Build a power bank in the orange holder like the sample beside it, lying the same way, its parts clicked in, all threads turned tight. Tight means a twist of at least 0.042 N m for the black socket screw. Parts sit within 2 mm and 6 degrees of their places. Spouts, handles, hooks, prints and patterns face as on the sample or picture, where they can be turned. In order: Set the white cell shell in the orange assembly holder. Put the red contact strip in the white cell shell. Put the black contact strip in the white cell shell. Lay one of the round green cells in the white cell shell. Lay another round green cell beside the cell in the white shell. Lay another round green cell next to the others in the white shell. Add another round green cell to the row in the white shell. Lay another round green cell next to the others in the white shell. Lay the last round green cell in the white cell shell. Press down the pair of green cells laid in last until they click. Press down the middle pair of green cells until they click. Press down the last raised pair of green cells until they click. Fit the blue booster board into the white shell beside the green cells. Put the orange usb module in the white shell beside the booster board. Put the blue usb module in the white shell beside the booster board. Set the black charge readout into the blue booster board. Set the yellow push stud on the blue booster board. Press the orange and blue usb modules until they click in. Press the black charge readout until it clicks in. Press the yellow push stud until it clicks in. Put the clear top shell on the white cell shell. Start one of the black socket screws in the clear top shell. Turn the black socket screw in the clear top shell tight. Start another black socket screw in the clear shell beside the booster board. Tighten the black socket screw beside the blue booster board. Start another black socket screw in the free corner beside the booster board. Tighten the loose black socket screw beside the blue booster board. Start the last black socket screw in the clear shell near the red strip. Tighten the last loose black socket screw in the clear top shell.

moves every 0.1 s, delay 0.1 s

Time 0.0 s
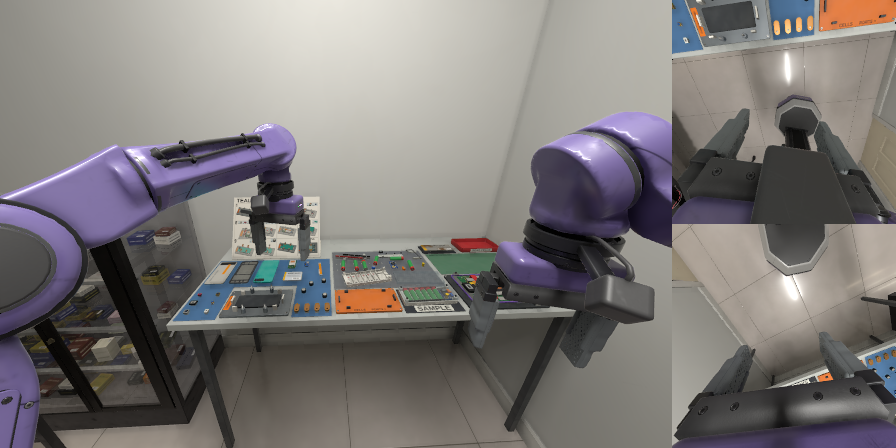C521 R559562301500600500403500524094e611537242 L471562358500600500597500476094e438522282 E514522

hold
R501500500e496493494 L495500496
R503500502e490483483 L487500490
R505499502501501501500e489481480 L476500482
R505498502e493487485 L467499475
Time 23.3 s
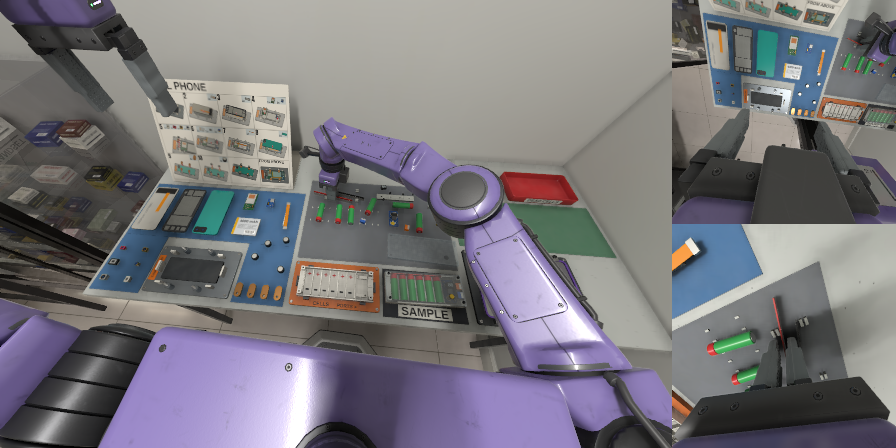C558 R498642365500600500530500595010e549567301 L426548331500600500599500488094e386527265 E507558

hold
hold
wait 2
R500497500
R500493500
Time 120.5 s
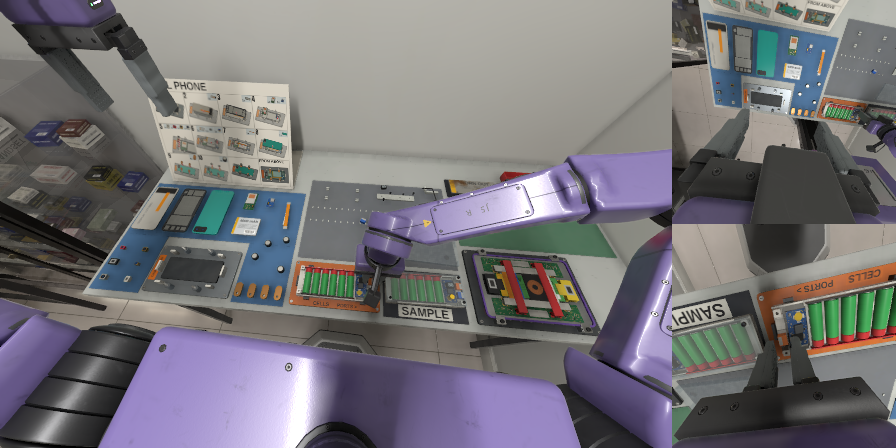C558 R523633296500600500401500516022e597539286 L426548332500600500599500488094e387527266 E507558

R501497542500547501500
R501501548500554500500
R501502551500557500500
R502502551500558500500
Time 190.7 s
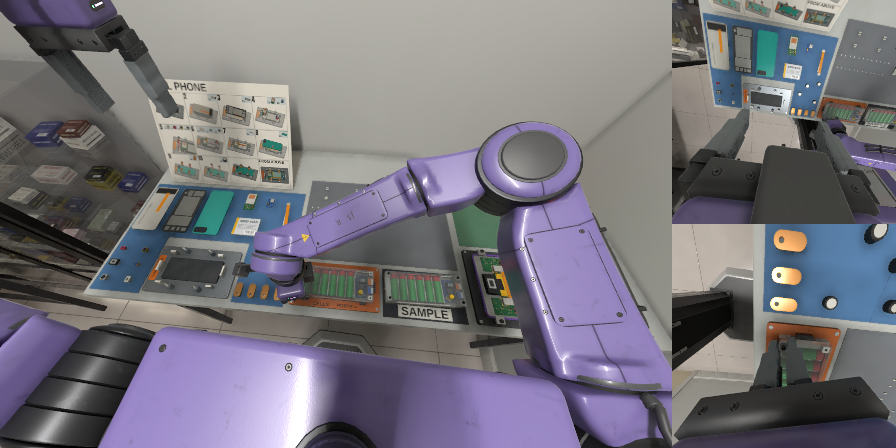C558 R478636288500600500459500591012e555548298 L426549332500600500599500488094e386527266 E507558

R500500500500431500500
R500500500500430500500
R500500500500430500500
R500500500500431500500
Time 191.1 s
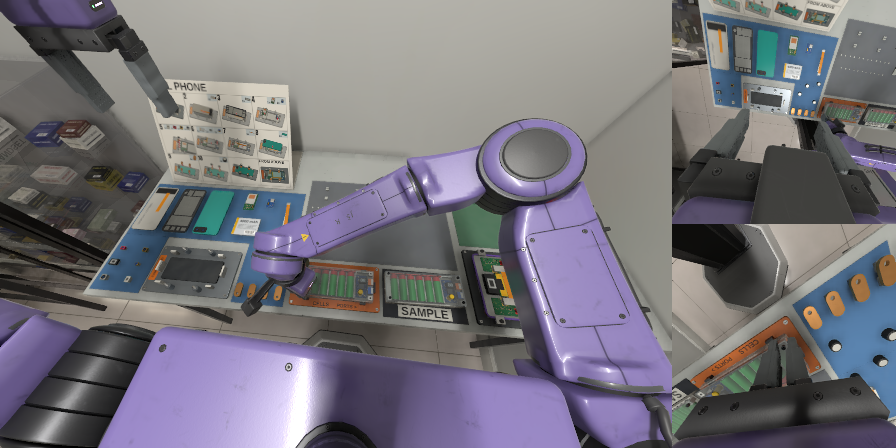C558 R478636288500600500404500528012e554547298 L426549332500600500599500488094e386527266 E507558

R500500500500431500500
R501500500500431499500
R501500500500432499500
R500500500500438500500
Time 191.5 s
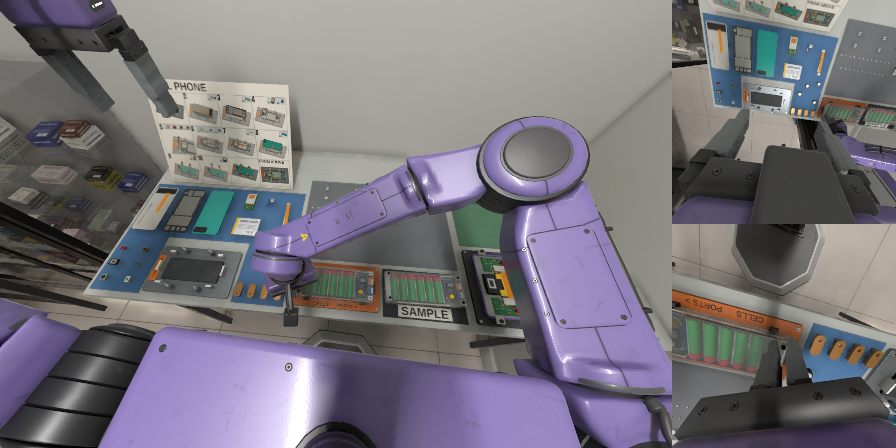C558 R478636288500600500417500445012e553546298 L426549332500600500599500488094e386527265 E507558

R500500500500448500500
R500499500500466500500e499496498
hold
hold
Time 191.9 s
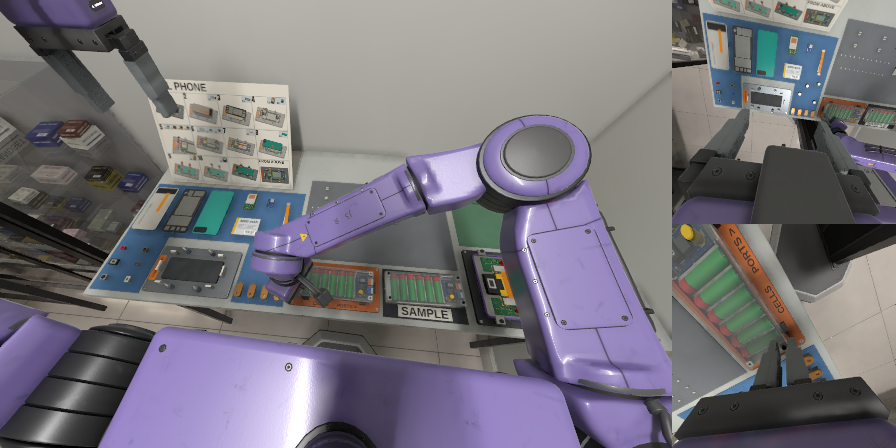C558 R478636288500600500461500408012e553545297 L426549332500600500599500488094e386527265 E507558

hold
hold
R500501500500515500488
R500501499500531500500
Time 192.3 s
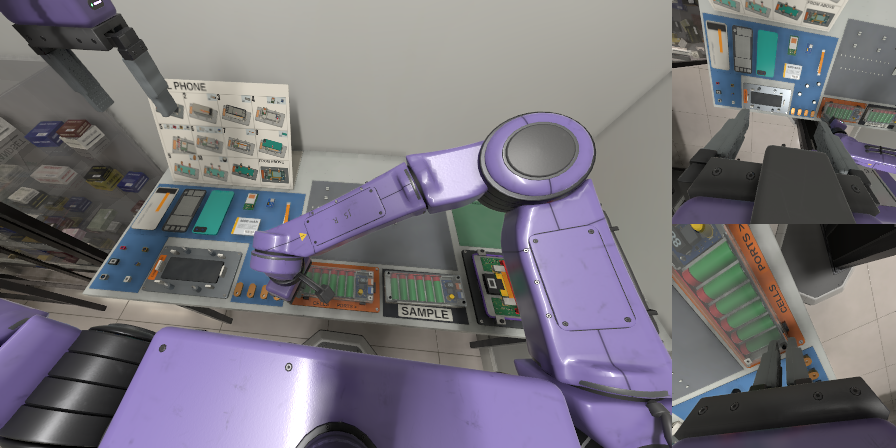C558 R478636288500600500462500408012e553545297 L426548332500600500599500488094e386527265 E507558

R500500499500549500500
R501500500500560500500
R501500500500566500500
R500500500500569500500e501501501
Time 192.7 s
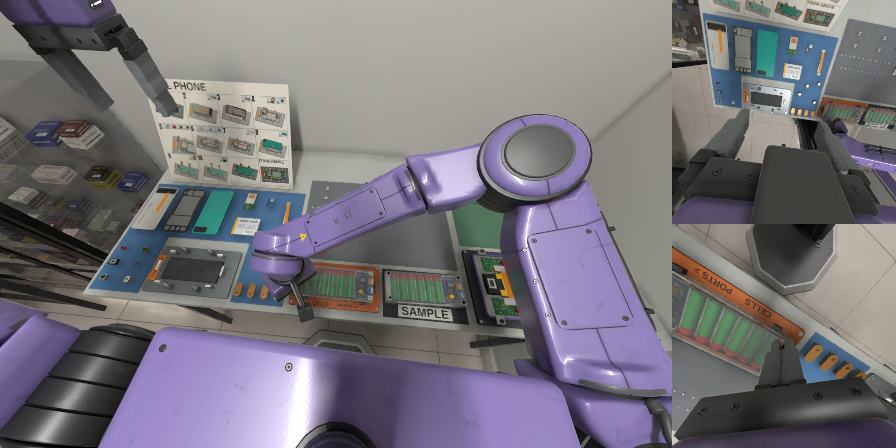C558 R478636288500600500410500456005e554546298 L426548332500600500599500488094e386527265 E507558

R500500500500569500500
R500500500500569500500
R500500500500569500500
R500500500500570500500
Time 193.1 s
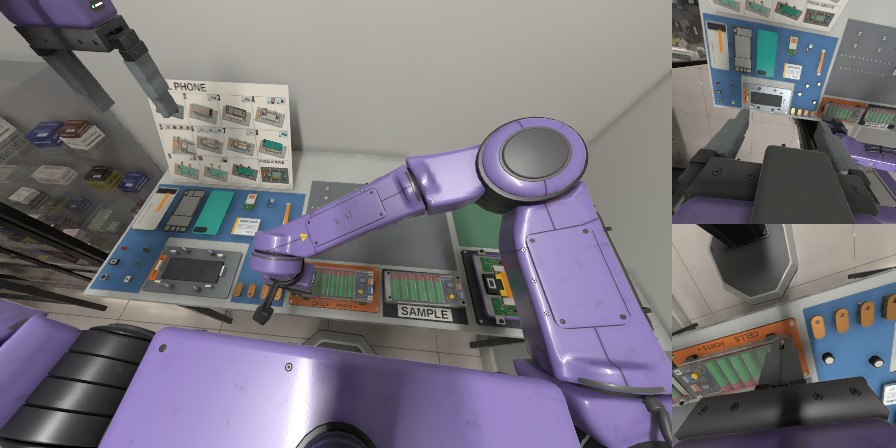C558 R478636288500600500408500540005e554547298 L426549332500600500599500488094e386527266 E507558

R500500500500570500500
R500500500501569500500e501503501
R499500500501569500500
R499500500501569500500
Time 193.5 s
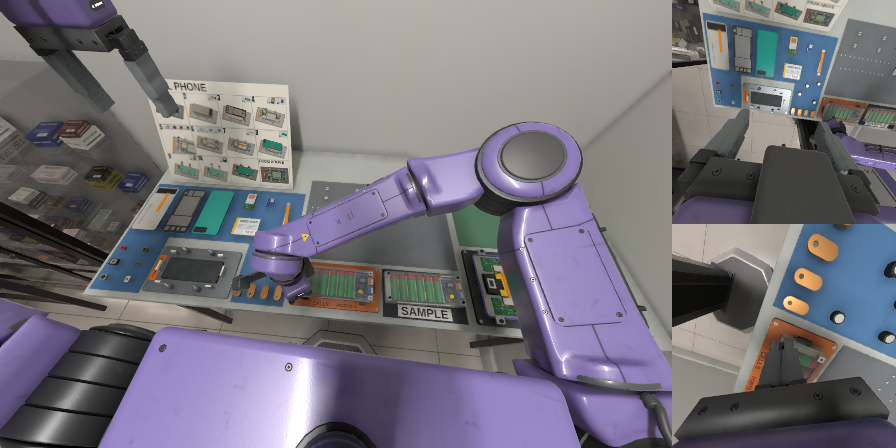C558 R478636288501600500472500596005e554549299 L426549332500600500599500488094e386527266 E507558

R499500500500569501500
R499500500500569501500e503505502
R499500500500569501500
R499500500500570500500
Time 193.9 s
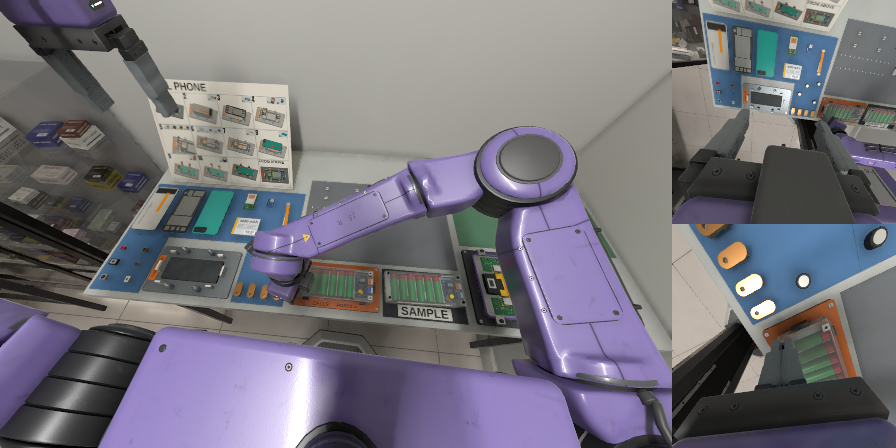C558 R478636288500600500555500584005e555551299 L426549332500600500599500488094e386527266 E507558

R499500501500570500500
R500500501500569500500
R500500501500569500500
R500500501500569500500
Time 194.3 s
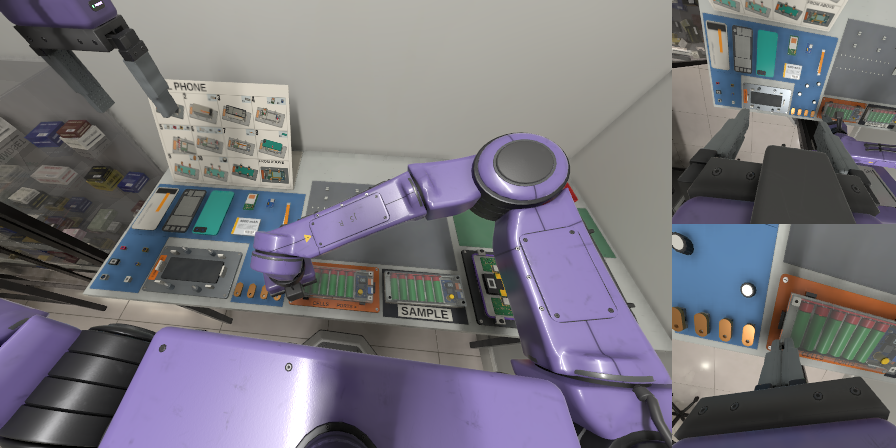C558 R478636288500600500599500512005e556554300 L426549332500600500599500488094e386527266 E507558

R500500501500570500500e503508502
R500500501500570500500
R500500501500569500500
R500500501500568500500
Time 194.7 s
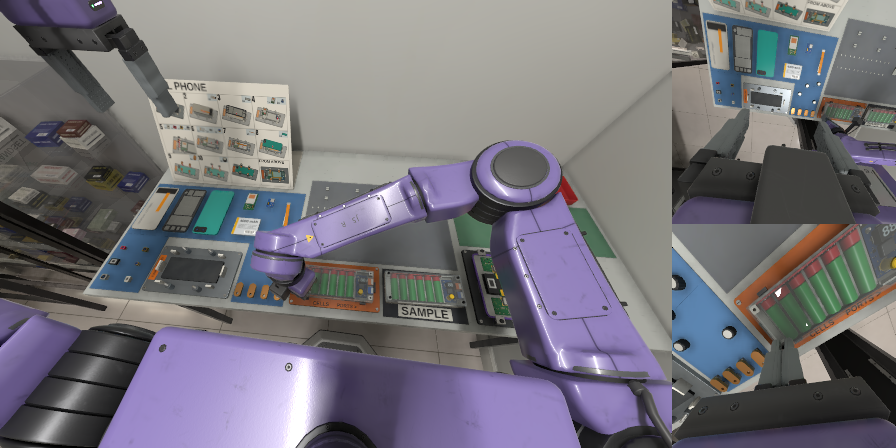C558 R478636288500600500580500440005e557556301 L426549332500600500599500488094e386527266 E507558

R500500500500562500500
R500500500500553500500
R501500500500533500500
R501500500500516500500
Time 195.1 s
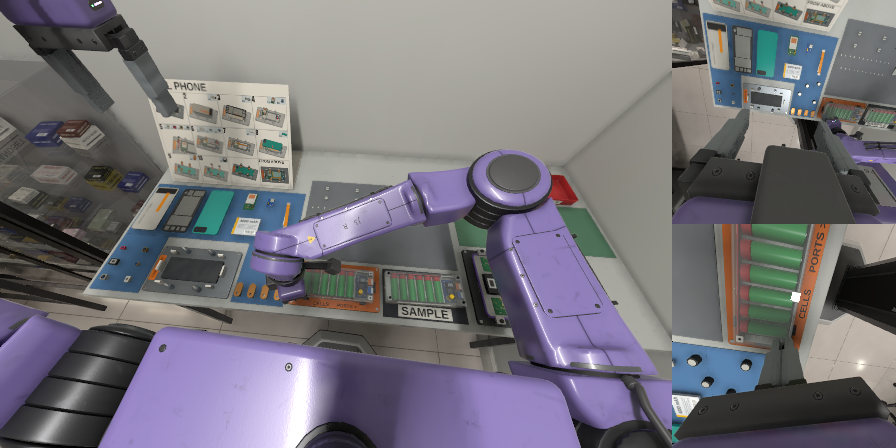C558 R478636288500600500519500402005e558561302 L426548332500600500599500488094e386527265 E507558

hold
hold
hold
R500500500500485500510
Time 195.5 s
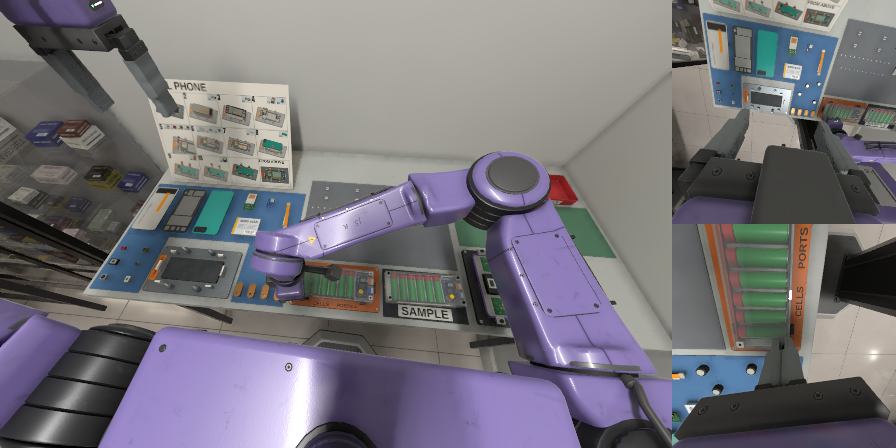C558 R478636288500600500511500401005e559562302 L426549332500600500599500488094e386527265 E507558

R500500500500469500507
R500500500500451500500
R500500500500440500500e496485497
R500500500500433500500
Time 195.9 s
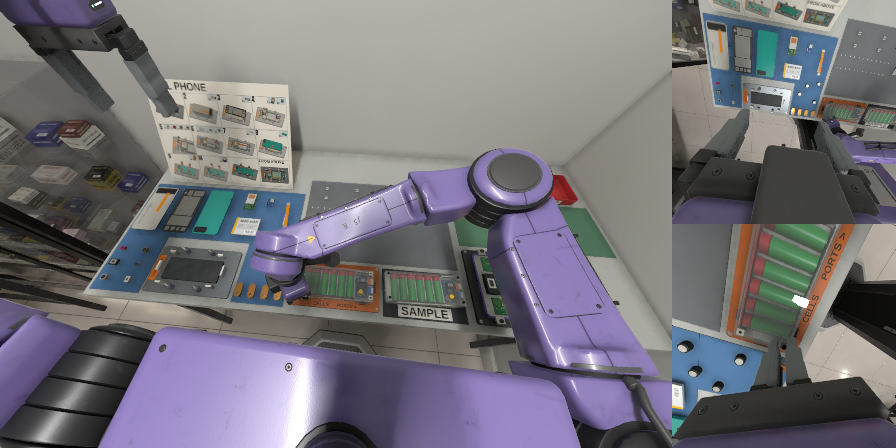C558 R478636288500600500559500419012e558559301 L426548332500600500599500488094e386527265 E507558

R500500500500431500500
R500500500500431500500
R500500500501431500500
R500500500501431500500
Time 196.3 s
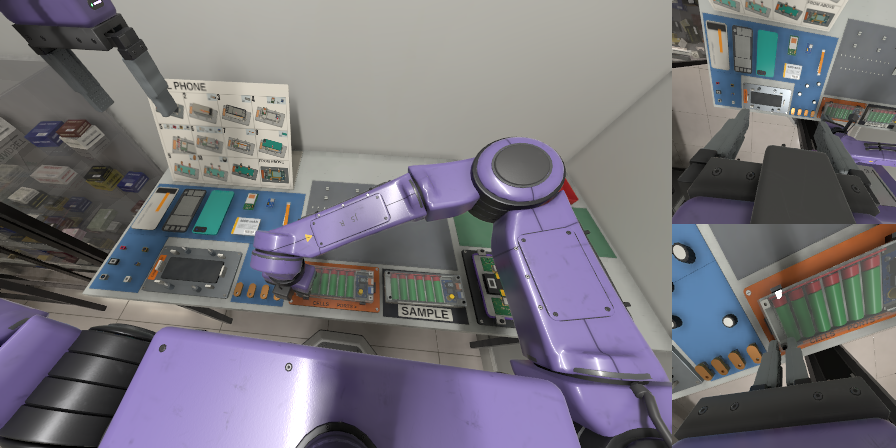C558 R478636288500600500598500481012e557555301 L426548332500600500599500488094e386527266 E507558

R501500500500430500500
R501500500500430500500
R500500500500431500500
R500499500500431500500
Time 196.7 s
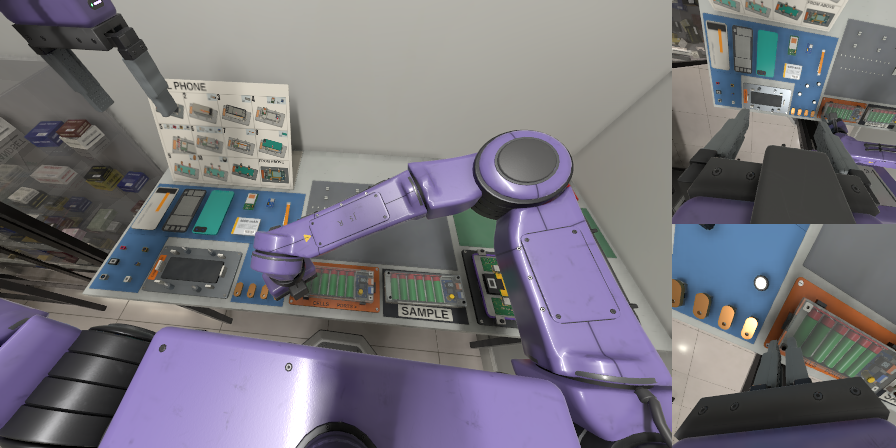C558 R478636288500600500570500571012e556551300 L426548332500600500599500488094e386527265 E507558

R500499500500431500500
R500500500500431500500
R500500500500431500500
R500500500500431500500
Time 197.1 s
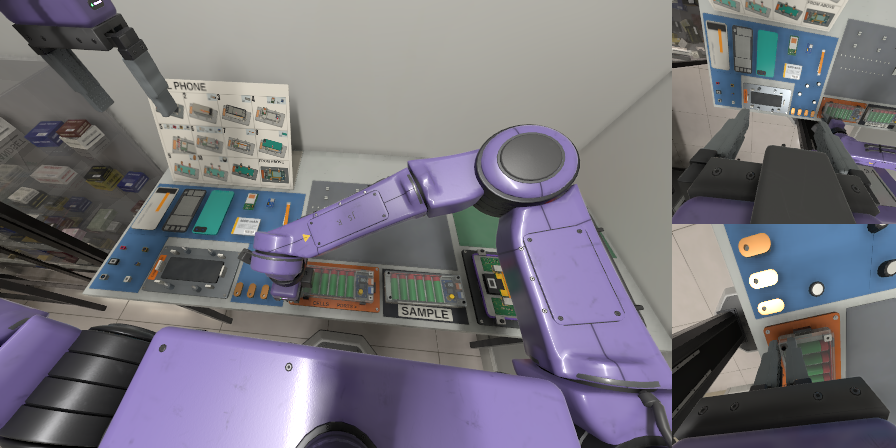C558 R478636288500600500491500600012e555549299 L426548332500600500599500488094e386527265 E507558

R500500500500430500500e497492497
R500500500500430500500
R500500500500431500500
R500500499500431500500
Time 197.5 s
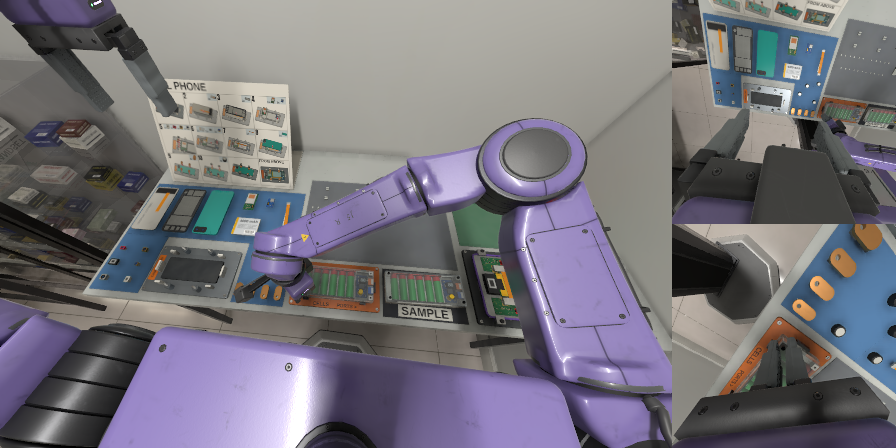C558 R478636288500600500418500557012e554547298 L426548332500600500599500488094e386527266 E507558

R500500500500431500500
R501500500500431499500
R501499500500431499500
R500500500500431500500
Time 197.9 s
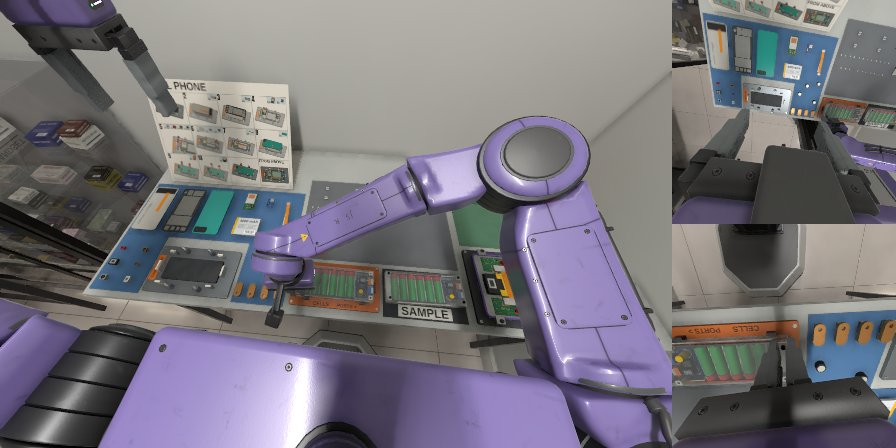C558 R478636288500600500403500475012e554546298 L426548332500600500599500488094e386527265 E507558

R500500500500432500500
R500500500500438500500
R500500500500447500500
R500500500500466500500
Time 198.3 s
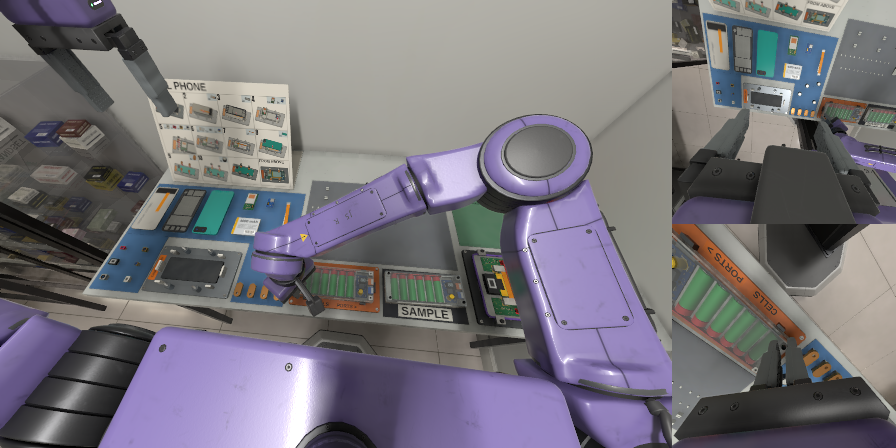C558 R478636288500600500450500414012e553546297 L426548332500600500599500488094e386527265 E507558

hold
hold
hold
R500499500500515500488e498497499
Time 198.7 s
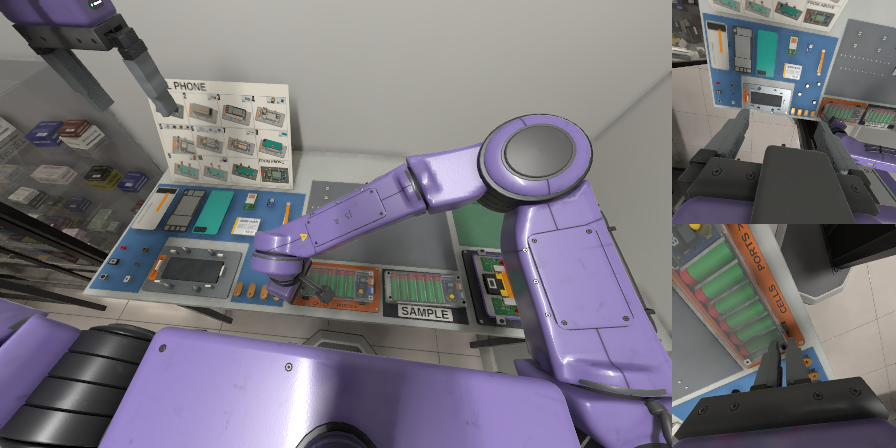C558 R478636288500600500462500407012e553546297 L426548332500600500599500488094e386527265 E507558

R500499500500531500500
R500500500500549500500
R500500500500560500500
R500500500500566500500
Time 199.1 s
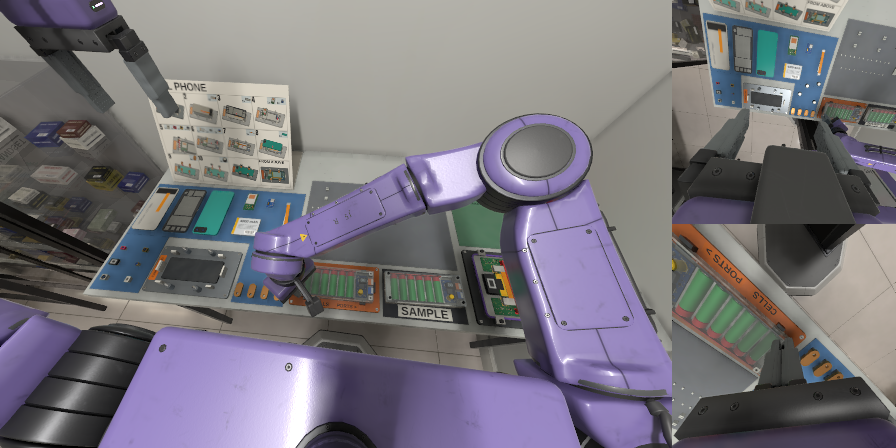C558 R478637288500600500421500438005e553546297 L426549332500600500599500488094e386527266 E507558

R500500500500569500500
R500500499500569500500e501501500
R500500499500569500500
R500500499500569500500
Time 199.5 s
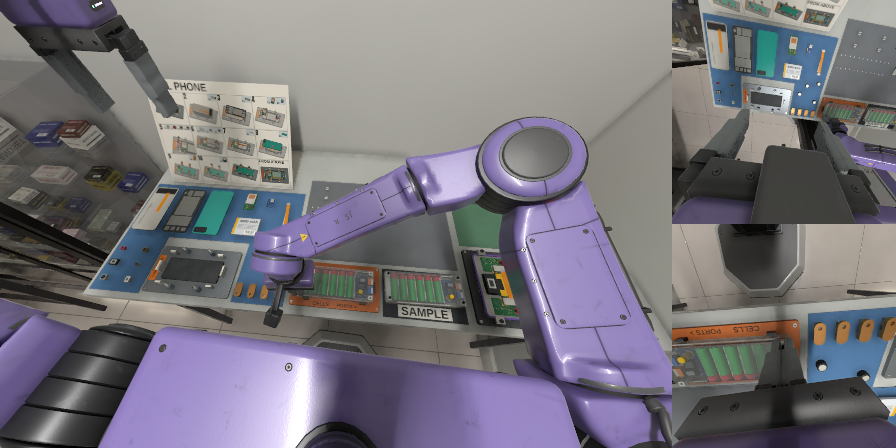C558 R478636288500600500402500519005e553546298 L426548332500600500599500488094e386527265 E507558

R500500499500569500500
R500500500500569500500
R500500500500569501500
R499500500500570501500
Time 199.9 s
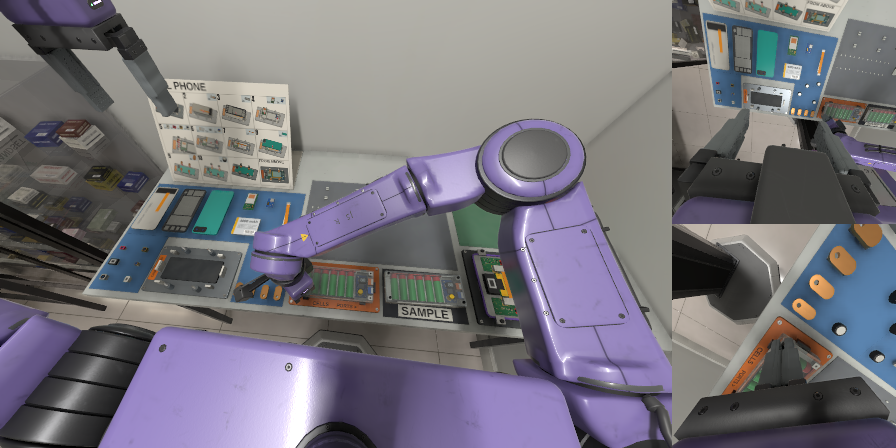C558 R478636288500600500451500587005e554548298 L426548332500600500599500488094e386527265 E507558

R499500500500570500500e501502501
R499500500500569500500
R499500500500569500500
R499500500501569500500
